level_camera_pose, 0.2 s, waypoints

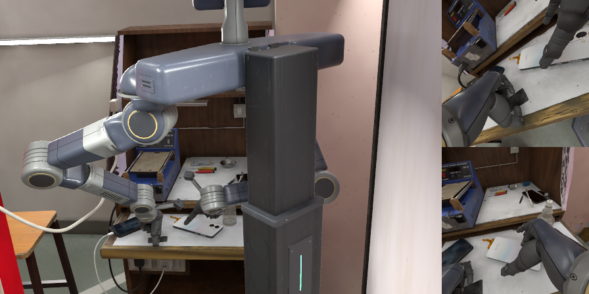R -109 709 1301, -55 75 37, 55 -1 84, 64, tips 15 -7 124, 15 100 125, 6 44 74, -10 40 67, -21 39 60. L -238 776 1258, 0 100 0, 3 0 -100, 19, tips 16 -20 106, 18 -65 107, 7 -44 70, -10 -41 63, -21 -39 57. Camera 1524, -2 35 94, 100 5 0
R473677575445575537555499584064t500500500i500500500m500500500r500500500l500500500 L440694565500600500503500400019t500500500i500500500m500500500r500500500l500500500

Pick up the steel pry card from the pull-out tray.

Rt500499500i500501500 L440694564500600499504499400019t501499500i500501500
